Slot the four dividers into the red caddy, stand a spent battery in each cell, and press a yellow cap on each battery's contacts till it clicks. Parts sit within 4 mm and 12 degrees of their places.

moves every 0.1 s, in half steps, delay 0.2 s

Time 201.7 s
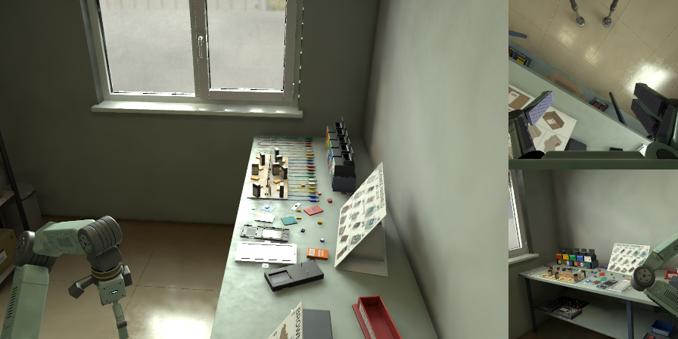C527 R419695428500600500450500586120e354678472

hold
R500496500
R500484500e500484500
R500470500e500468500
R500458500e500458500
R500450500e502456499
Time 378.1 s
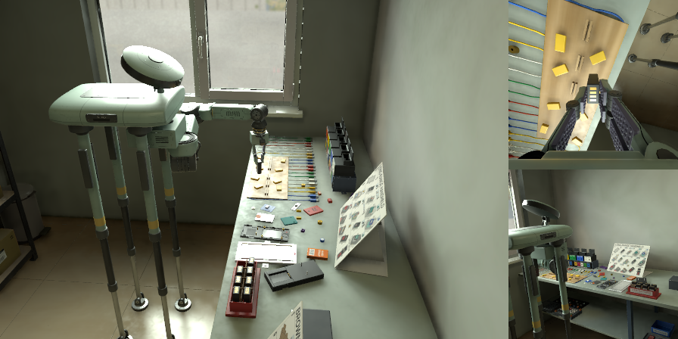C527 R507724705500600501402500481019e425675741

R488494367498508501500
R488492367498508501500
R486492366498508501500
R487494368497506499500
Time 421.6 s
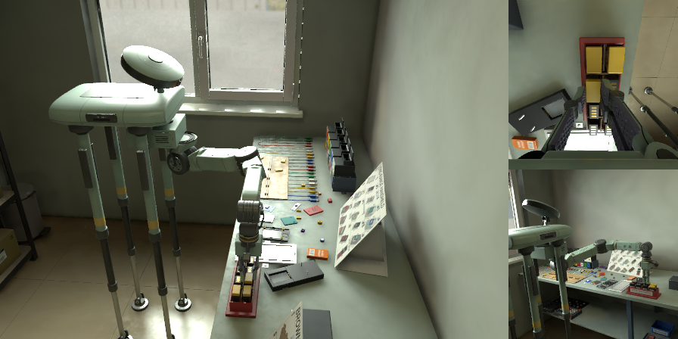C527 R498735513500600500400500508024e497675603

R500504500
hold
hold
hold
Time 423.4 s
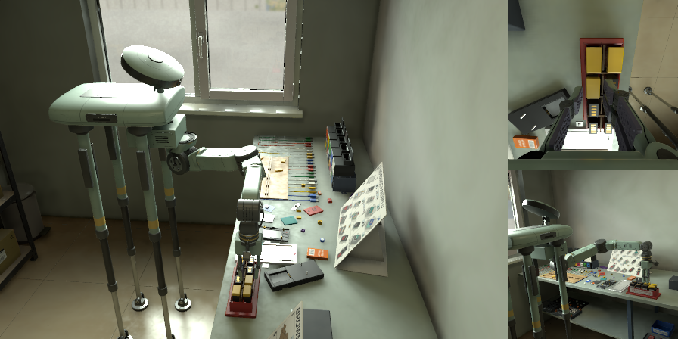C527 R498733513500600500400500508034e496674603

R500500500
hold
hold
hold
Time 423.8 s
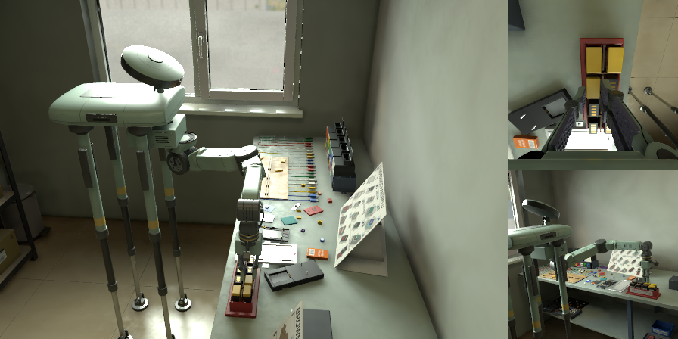C527 R498733513500600500400500508014e496674603

hold
hold
R500502500
R500510500
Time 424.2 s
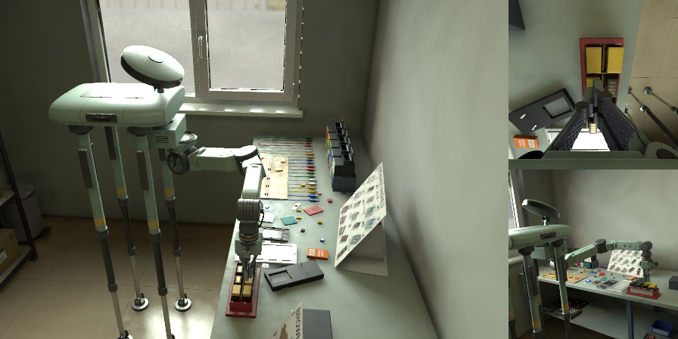C527 R498733513500600500400500508000e496674603

R500520500
R501526502
R500526500
R500530500
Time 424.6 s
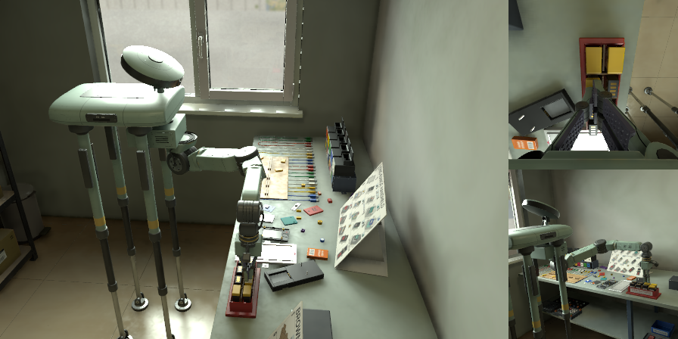C527 R498736513500600500400500508000e497675603

R500538500
R500540500
hold
hold
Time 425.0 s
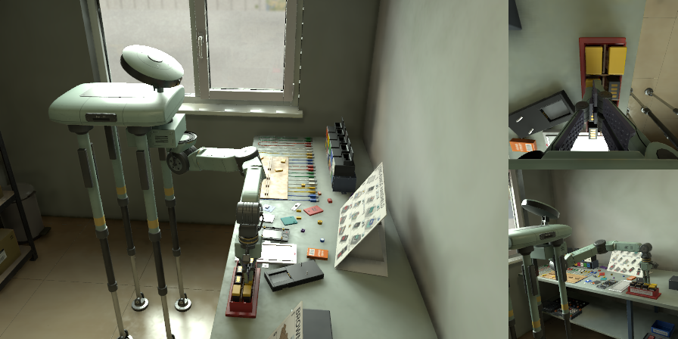C527 R498736513500600499400500508000e497675603

R500520500
R500498504
R501466523501496502500
R501440551500492500529
R500452588500488500500
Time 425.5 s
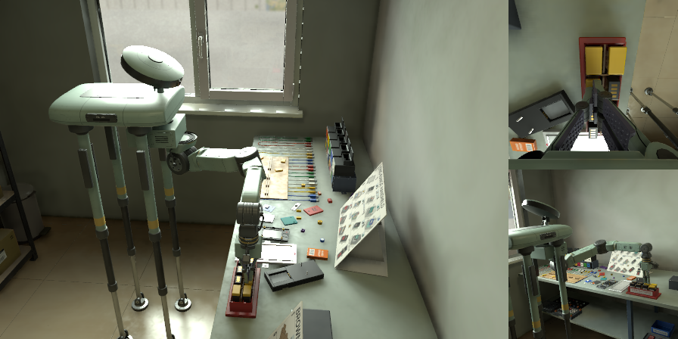C527 R498734514500600500400500507000e498674605

R501486618501486502500
R503506632501482502500e546484628
R502508635503480501500e541506626
R500508636503478501500e531508628
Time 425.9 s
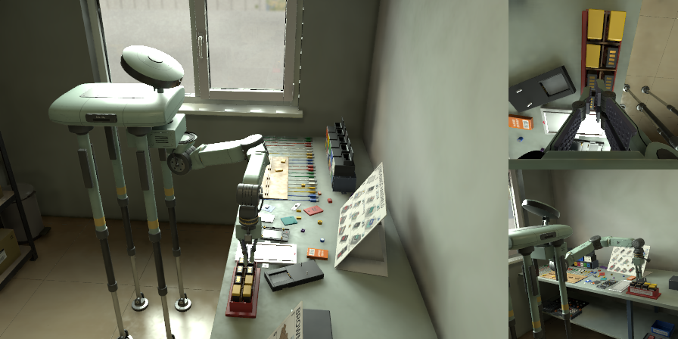C527 R498728533500600499400500499014e506667627

R502510635501476502500
R502508637501476502500
R501508633503476501500
R501508633503474501500
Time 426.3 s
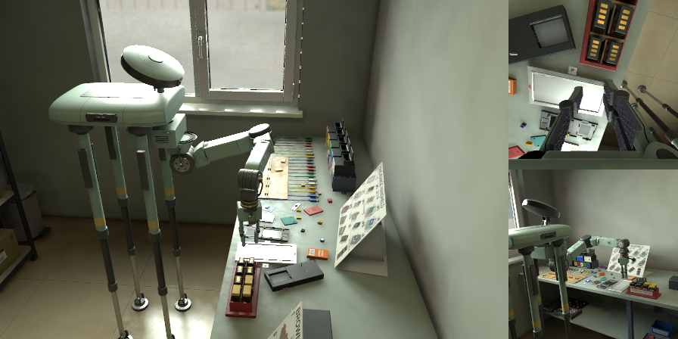C527 R498730566500600499402500480035e510666656

R501508633503474501500
R502510637503472501500
R501510633503472501500
R502508630501472502500
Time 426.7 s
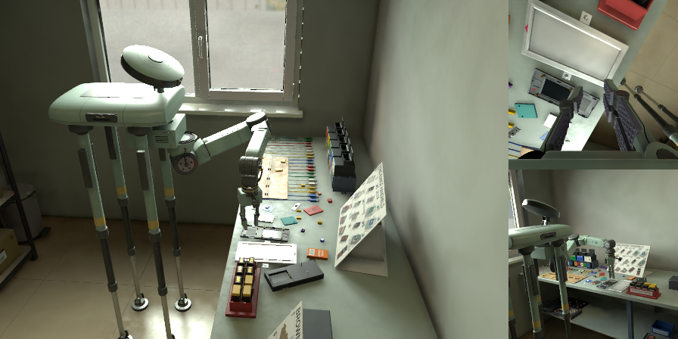C527 R498732591501600499407500464035e503665685

R503508632501472502500
R501508633503474501500
R501510633503474501500e398524613
R501508633501472502500
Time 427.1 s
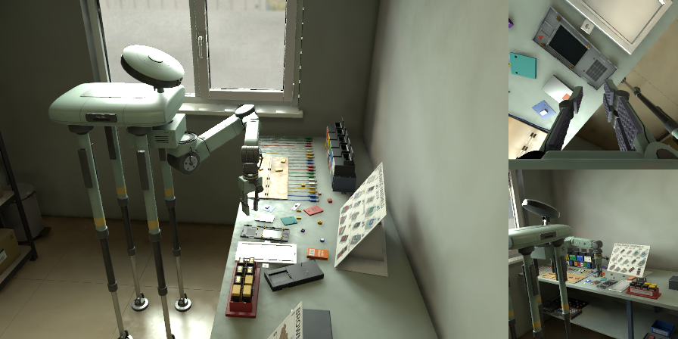C527 R498734619500600499416500445035e486667712

R503508632501472502500
R502508635503474501500
R502508635502476499500
R503510634502476499500e366516548
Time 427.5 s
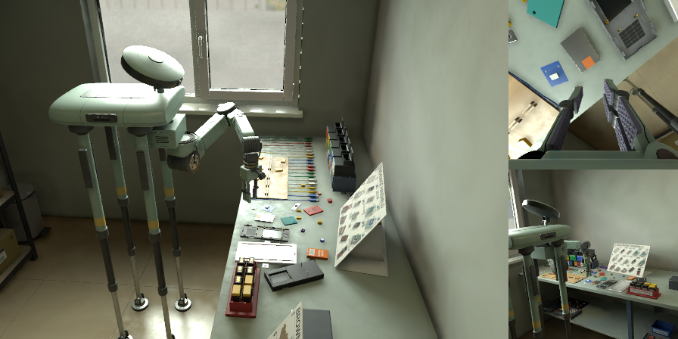C527 R498735647500600499429499430035e460673733

R503508634503476501500e373506533
R502508635503478501500e383510520
R502508635502480499500
R502510637502480499500
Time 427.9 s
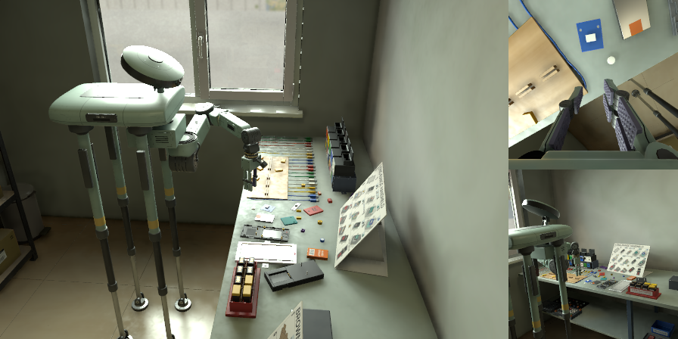C527 R499737676500600499442499418035e432677741

R502510637502482499500
R501510629503488501500
R503510621503492501500
R502520603502494499500
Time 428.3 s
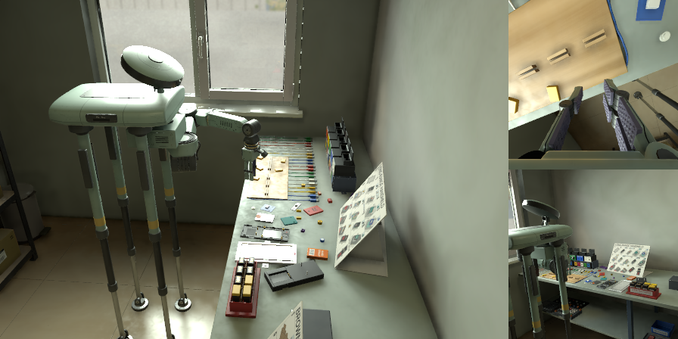C527 R498739707500600499454499411035e415681742

R501530575
R502532542
R502526516
hold
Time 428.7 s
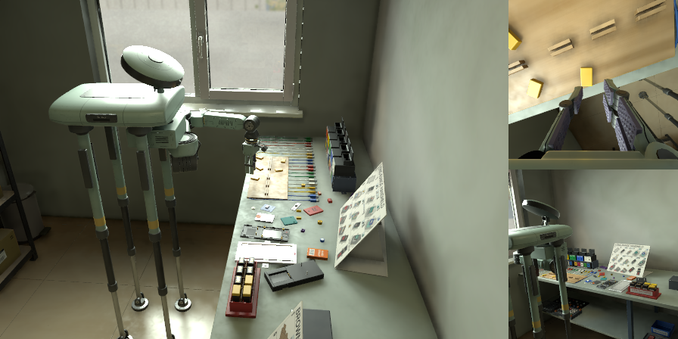C527 R498744724500600499457499410035e410685741

R501504502
hold
hold
hold
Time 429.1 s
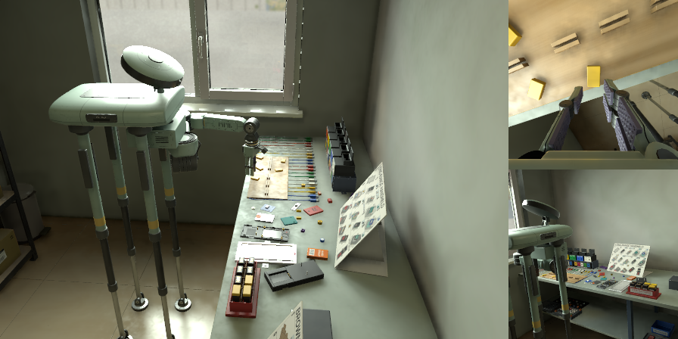C527 R499747725500600500457500410035e410686742

R510502494500502500500
R521506487
R522518489500502500500
R515528494
R509528496
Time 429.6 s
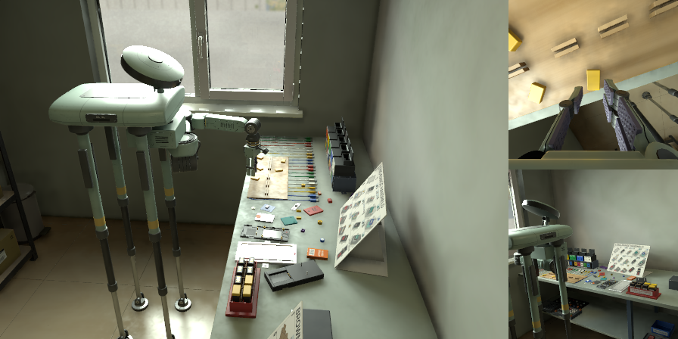C527 R502748723500600500456500410035e414686742

R503518497500500500500
R500508500
R500502500
hold
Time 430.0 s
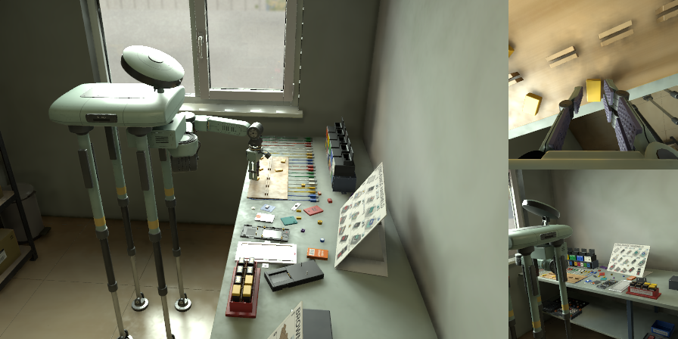C527 R503752722500600500455500411035e415688743

R500500500500500500486
hold
hold
hold
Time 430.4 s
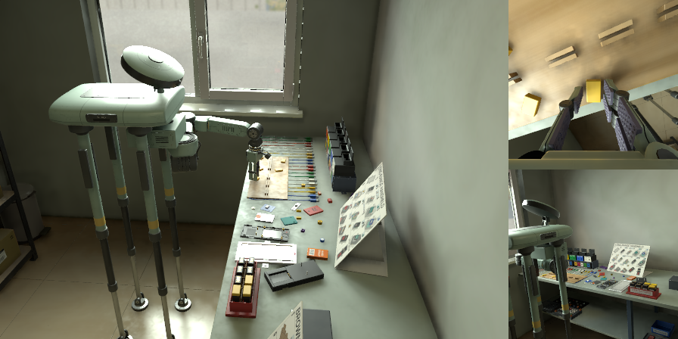C527 R503753723500600500455500411028e415688743

hold
hold
R500480500500500500496
R500460494500502500500
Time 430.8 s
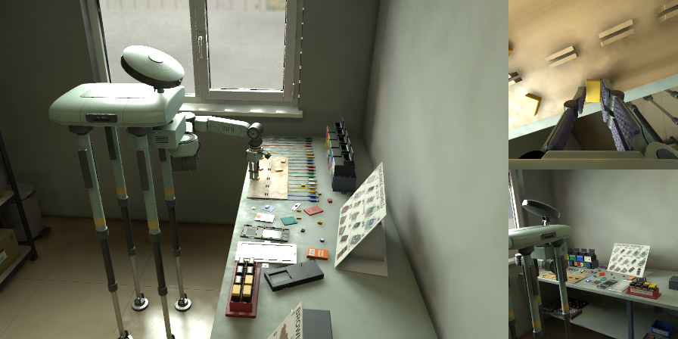C527 R503753723500600500455500411024e415688743

R496442469500506500500
R495436438500510500500
R494452403500514500500
R494474380498516501500
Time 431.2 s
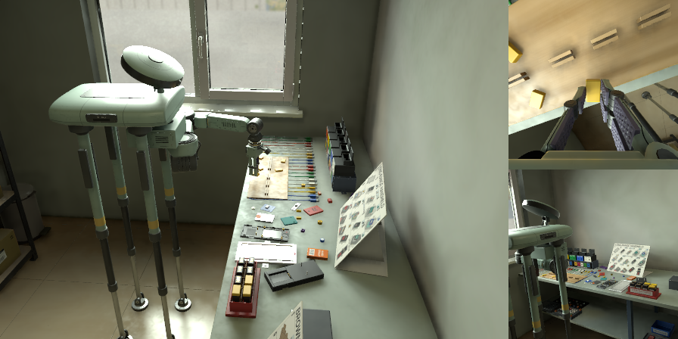C527 R502741716500600500452501412024e416682742

R492486370498520501500
R491488368498522501500e570490498
R490490366498522501500
R490490366498522501500
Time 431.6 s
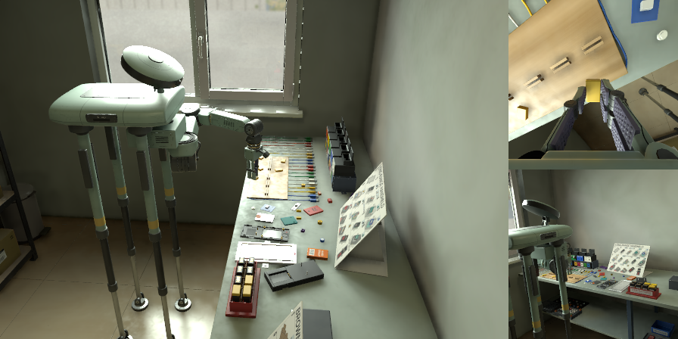C527 R501736686500600501438501421024e427678741

R490490366498524501500
R490488364498526501500
R491488368498526501500
R490488366498528501500
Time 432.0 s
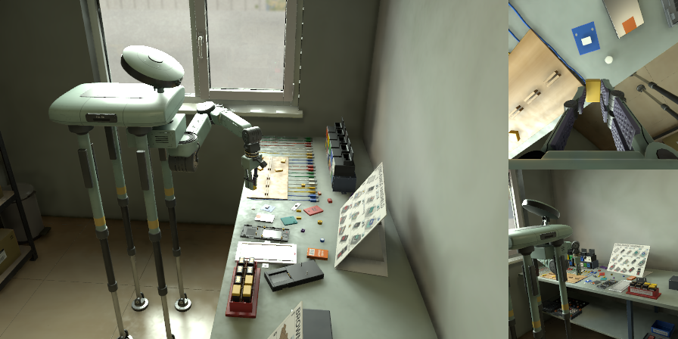C527 R499734661500600501427501432024e450672736

R490490366498528501500
R490490366498528501500
R492488366498528501500e628506398
R492488366497528499500e619520388
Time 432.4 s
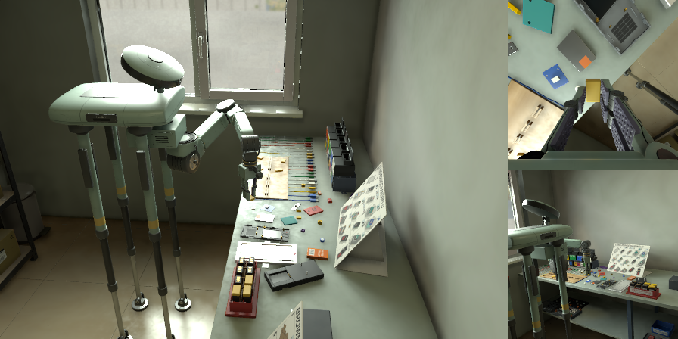C527 R496732629500600501413500450024e477665720

R491488364497528499500e604506375
R490488366498526501500
R491488368498526501500
R493490367497526499500
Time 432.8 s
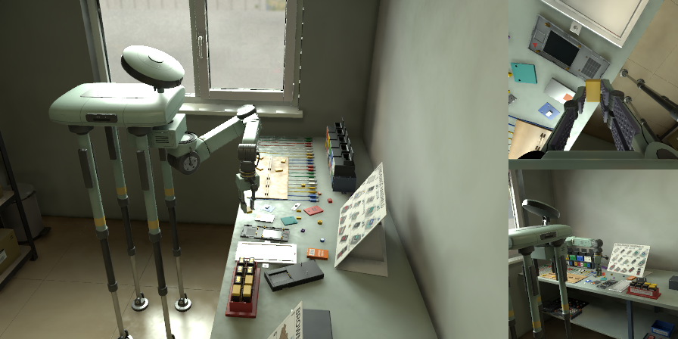C527 R495729604500600501406500467024e500666694

R493490367497526499500
R491488368497524499500
R492490366497524499500
R492494366497522499500
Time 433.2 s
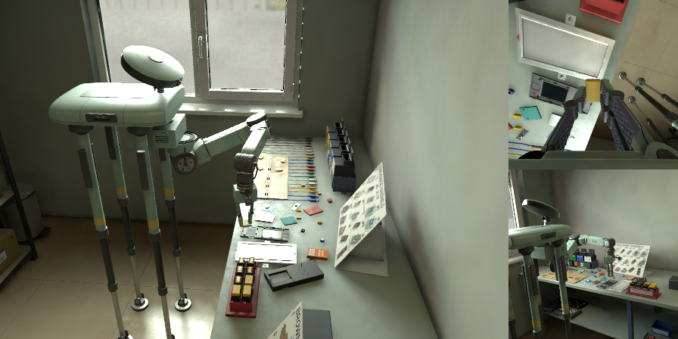C527 R493727575499600501401500485024e508664664

R493496363497520499500
R494498365497518499500
R494500371497516499500
R494502380497514499500
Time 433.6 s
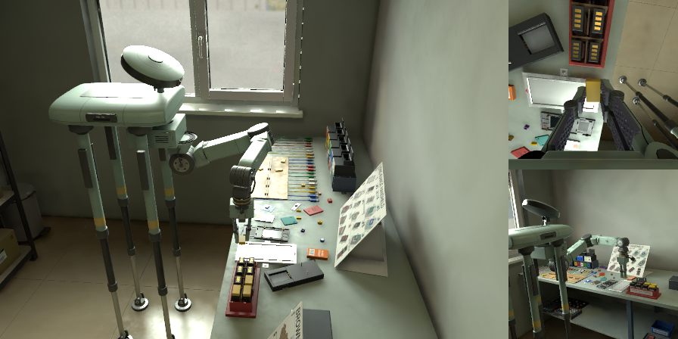C527 R491726547499600501400499501024e508666635

R496504398497510499500
R499508421
R502516450
R503518475
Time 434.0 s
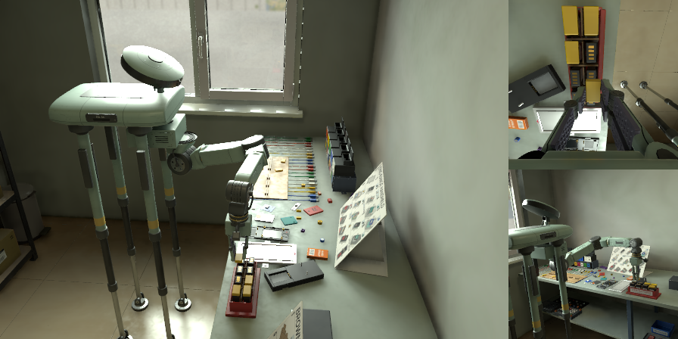C527 R489727525499600501400499508024e502670614

R505512491
hold
hold
hold
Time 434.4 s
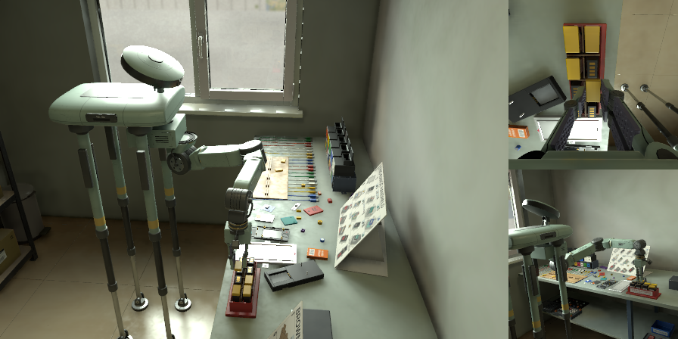C527 R489729521500600500400500508024e501671611

hold
R500500500
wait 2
R499502492
R499506481
R499510470
R498512467
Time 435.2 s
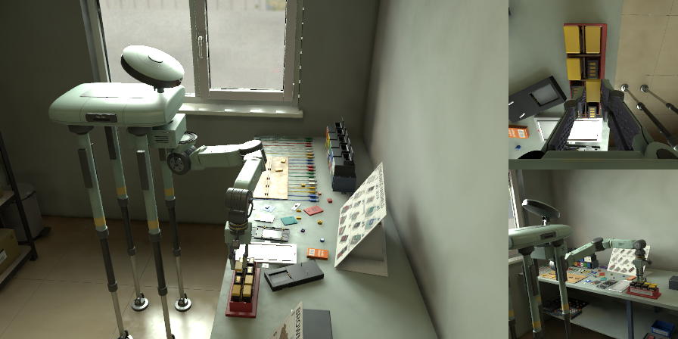C527 R489729520499600500400499508024e500672609

R498514473
R499516481499500498500
R501514491
R500512496
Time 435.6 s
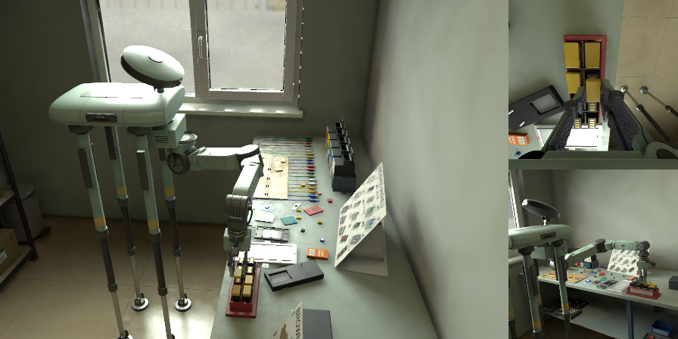C527 R489732514499600500400499508024e497674604

R500510500
R500510500
R500510500
R500508500
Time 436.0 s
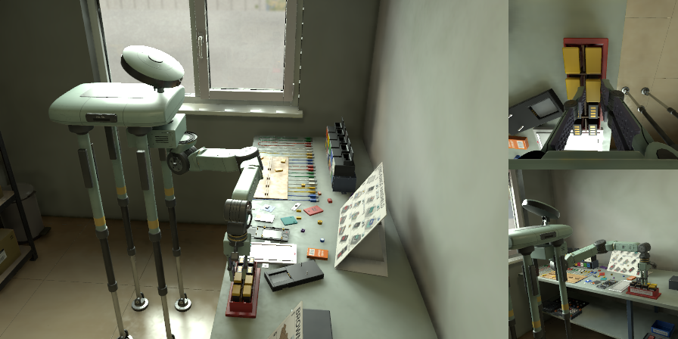C527 R489735513500600500400500508024e497675603

hold
hold
hold
R500500500500500500510
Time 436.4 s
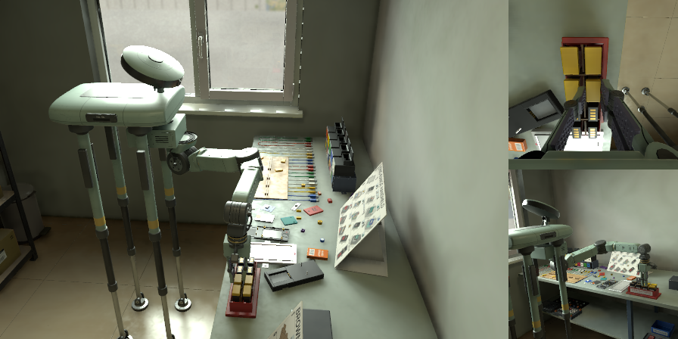C527 R489736513500600500400500508024e497676603

hold
hold
hold
R500496500
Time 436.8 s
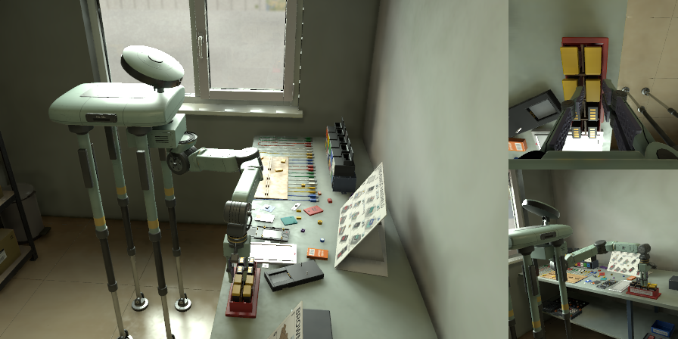C527 R489736513500600500400500508034e497676603

R500486500
R500482500
R500488500
R500496500
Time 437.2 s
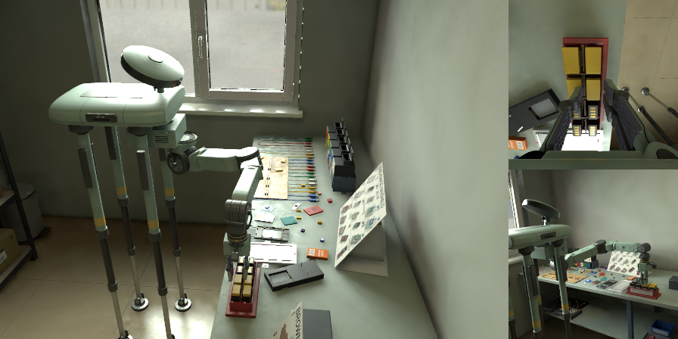C527 R489734513500600500400500508034e497675603

hold
R500500500500500500466
hold
R500500500
